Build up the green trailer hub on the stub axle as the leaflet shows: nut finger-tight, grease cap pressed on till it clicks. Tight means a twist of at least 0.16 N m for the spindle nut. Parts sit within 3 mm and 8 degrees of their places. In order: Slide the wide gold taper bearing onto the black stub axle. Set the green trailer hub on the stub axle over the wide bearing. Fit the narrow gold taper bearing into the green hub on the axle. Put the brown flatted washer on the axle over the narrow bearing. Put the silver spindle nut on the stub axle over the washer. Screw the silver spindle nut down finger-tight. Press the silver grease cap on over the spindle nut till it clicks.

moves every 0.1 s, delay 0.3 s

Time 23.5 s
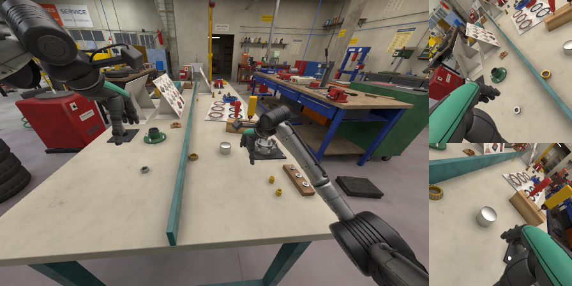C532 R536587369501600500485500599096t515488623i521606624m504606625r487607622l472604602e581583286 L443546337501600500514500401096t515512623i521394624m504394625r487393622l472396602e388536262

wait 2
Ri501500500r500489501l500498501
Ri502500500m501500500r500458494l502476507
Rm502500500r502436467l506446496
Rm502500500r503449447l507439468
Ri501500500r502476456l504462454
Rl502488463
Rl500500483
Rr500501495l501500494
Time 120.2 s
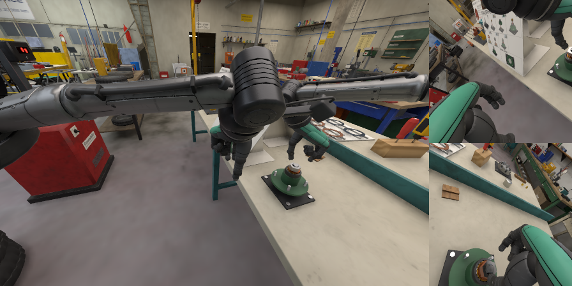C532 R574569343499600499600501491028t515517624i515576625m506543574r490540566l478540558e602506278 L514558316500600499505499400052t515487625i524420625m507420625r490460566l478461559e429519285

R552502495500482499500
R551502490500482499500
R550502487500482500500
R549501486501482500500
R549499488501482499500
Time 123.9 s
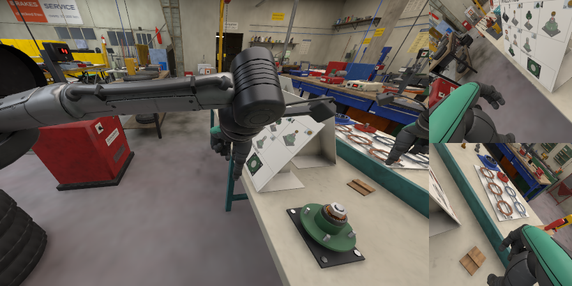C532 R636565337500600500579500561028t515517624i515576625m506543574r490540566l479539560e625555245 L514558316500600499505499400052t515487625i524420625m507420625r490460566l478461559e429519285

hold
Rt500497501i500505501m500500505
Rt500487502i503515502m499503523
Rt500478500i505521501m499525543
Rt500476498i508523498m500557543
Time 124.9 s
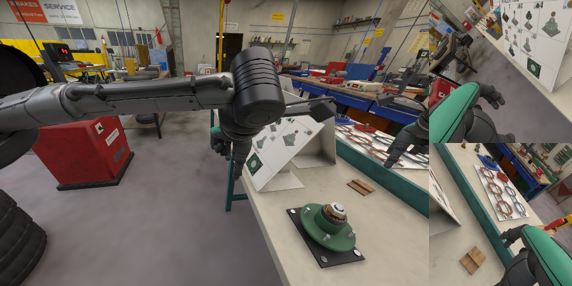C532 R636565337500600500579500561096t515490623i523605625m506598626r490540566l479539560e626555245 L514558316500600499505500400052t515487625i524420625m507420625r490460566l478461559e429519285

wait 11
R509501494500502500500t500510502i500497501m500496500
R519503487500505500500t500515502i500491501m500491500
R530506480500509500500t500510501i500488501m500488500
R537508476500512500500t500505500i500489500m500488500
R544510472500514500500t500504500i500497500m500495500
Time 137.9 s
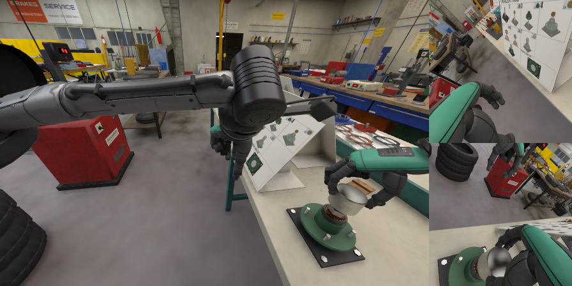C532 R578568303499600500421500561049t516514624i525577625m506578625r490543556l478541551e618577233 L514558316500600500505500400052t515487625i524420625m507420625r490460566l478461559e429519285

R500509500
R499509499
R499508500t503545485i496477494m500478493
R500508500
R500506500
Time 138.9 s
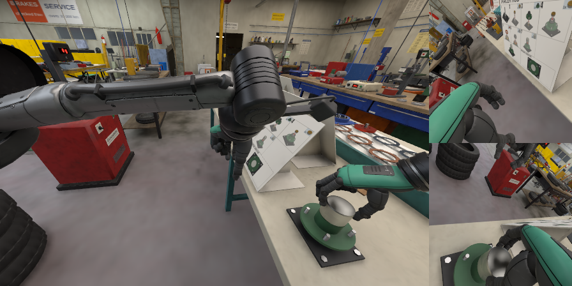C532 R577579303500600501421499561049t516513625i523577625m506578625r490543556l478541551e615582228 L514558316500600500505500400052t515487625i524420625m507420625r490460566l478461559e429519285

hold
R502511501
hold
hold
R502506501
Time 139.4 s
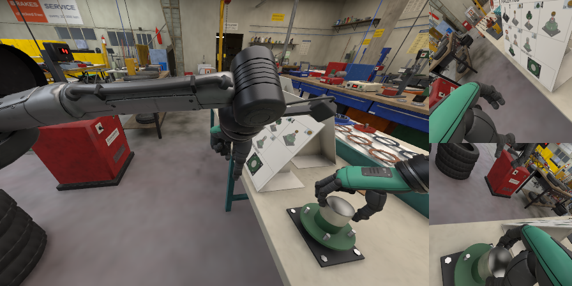C532 R577579303500600501421499561049t516513624i522576625m506577624r490543556l478541551e615583228 L514558316500600500505500400052t515487625i524420625m507420625r490460566l478461559e430519286

R502503502
R502501502
R502499501i499478495
R502499501
R502498501499500499500
hold
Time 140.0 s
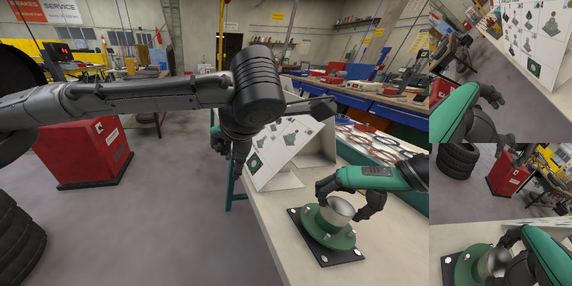C532 R577579303500600500421500561049t517513625i522576625m506577624r490543556l478541551e615582228 L514558316500600500505500400052t515487625i524420625m507420625r490460566l478461559e429519285

hold
R500500500500500500500
hold
hold
hold
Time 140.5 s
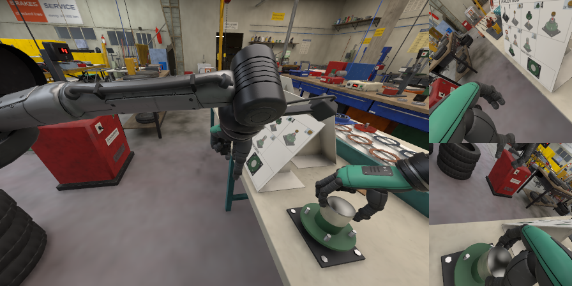C532 R577579303500600499421500561049t517513625i524577625m507577625r490543556l478541551e615582228 L514557316500600500505500400052t515487625i524420625m507420625r490460566l478461559e429519285

R501499501t502540489i498481496m499481495
R501498501t500517498i499492499m500492499
R501498501t500499500i500501500m500500501
R501498501t500499500i500501500m500501500
R501497500t500499500i500502500m500502500
Rt499499500i500502500m500502499
R500498500t499496499i500504500m500504499
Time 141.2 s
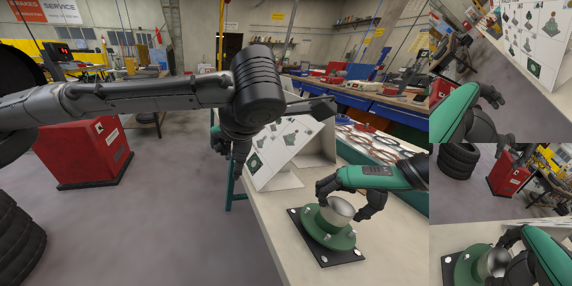C532 R577579303500600500420500561053t517511625i524578625m507578626r490543556l478541551e615582228 L514558316500600500505500400052t515487625i524420625m507420625r490460566l478461559e429519285

R500497500t499493500i500510500m500509500r500499502l500499501
R500491500t499493500i500510500m500510501r500498506l501498505
R500483500t499496500i500506500m500506500r500498504l500499504
R500470500t499500500r500498507l501499506
R500460500
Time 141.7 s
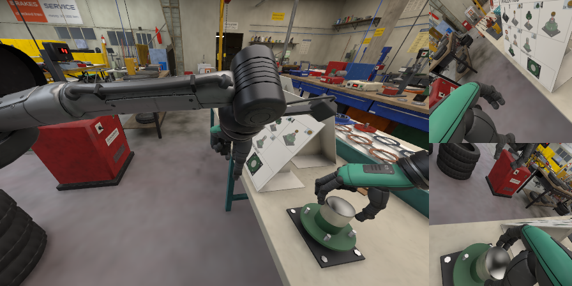C532 R577578303500600499421500561062t517507624i524584625m507584625r490543556l478541551e615581228 L514558316500600500505500400052t515487625i524420625m507420625r490460566l478461559e429519285

R500457500r500500504l501499504
R500461500r500500502l500500502
R500469500500501500500
R500479500r500500501
R500489499
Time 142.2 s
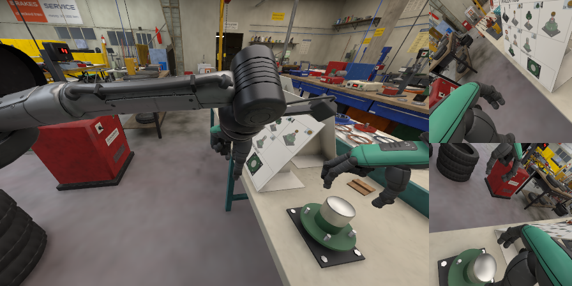C532 R577562303500600500420500561071t515503624i524590625m507590625r490540565l479539558e620573236 L514558316500600500505500400052t515487625i524420625m507420625r490460566l478461559e429519285

hold
hold
hold
hold
hold
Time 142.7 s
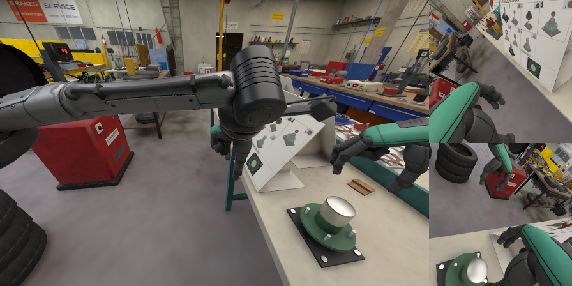C532 R577553303500600500421500561071t515504624i524590625m507590625r490540566l479539559e623566241 L514558316500600499505500400052t515487625i524420625m507420625r490460566l478461559e429519285

R500501500
hold
hold
R499500500
hold
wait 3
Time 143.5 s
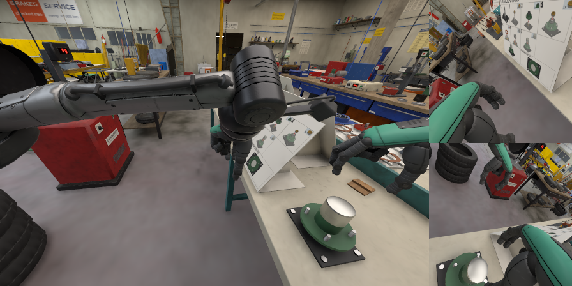C532 R577553303500600500421500561071t515504624i524590625m507590625r490540566l479539559e623566240 L514558316500600499505500400052t515487625i524420625m507420625r490460566l478461559e429519285

hold
hold
hold
hold
hold
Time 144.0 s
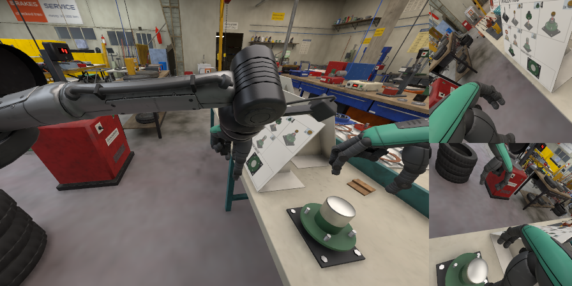C532 R577553303500600499421500561071t515504624i524590625m507590625r490540566l479539559e623566240 L514558316500600499505500400052t515487625i524420625m507420625r490460566l478461559e429519285

hold
hold
hold
hold
hold
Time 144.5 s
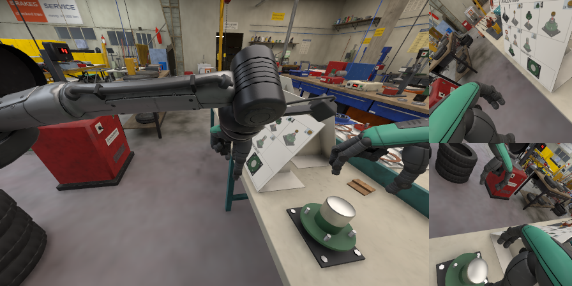C532 R577553303500600499421500561071t515504624i524590625m507590625r490540566l479539559e623566240 L514558316500600499505500400052t515487625i524420625m507420625r490460566l478461559e429519285

done
